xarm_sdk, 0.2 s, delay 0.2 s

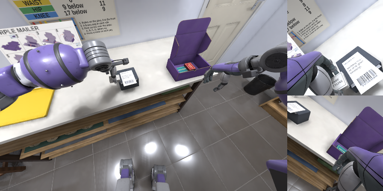R 458 -320 142, -8 -3 -100, 94 34 -9, 44, tips 15 17 124, 21 76 126, 4 76 125, -13 77 122. L 525 156 120, 0 0 -100, -96 -29 0, 35, tips 15 -21 124, 24 -71 126, 6 -71 125, -10 -43 56. Base. Head 0 56. Camera 159 1 491, 56 0 -83, 0 -100 0
right.set_servo_cartesian([457.7, -319.5, 142.1, -175.0, 0.2, 109.9])
right.set_gripper_position(390)
right.move_thumb(15.0, 17.2, 124.3)
right.move_index(21.4, 76.2, 125.8)
right.move_middle(3.8, 76.3, 125.5)
right.move_ring(-12.6, 76.7, 121.9)
left.set_servo_cartesian([524.9, 155.6, 120.2, 179.9, -0.2, -73.4])
left.set_gripper_position(311)
left.move_thumb(14.9, -20.8, 124.3)
left.move_index(24.0, -70.8, 125.7)
left.move_middle(6.3, -71.0, 125.2)
left.move_ring(-10.0, -42.9, 55.7)
base.move(0.0, 0.0, 0.0)
head.move(0.1, 56.0)

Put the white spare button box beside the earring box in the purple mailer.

right.set_servo_cartesian([457.9, -320.2, 141.7, -175.0, 0.1, 109.9])
right.set_gripper_position(395)
right.move_thumb(15.2, 17.7, 124.9)
right.move_index(21.8, 75.9, 125.5)
right.move_middle(4.3, 76.0, 125.5)
left.set_servo_cartesian([525.0, 155.0, 120.4, 179.9, -0.2, -73.4])
left.set_gripper_position(181)
left.move_thumb(15.3, -32.8, 122.2)
left.move_index(22.8, -65.4, 124.5)
left.move_middle(6.1, -65.4, 123.8)
left.move_ring(-10.0, -42.5, 56.1)
base.move(14.0, -61.3, 0.1)
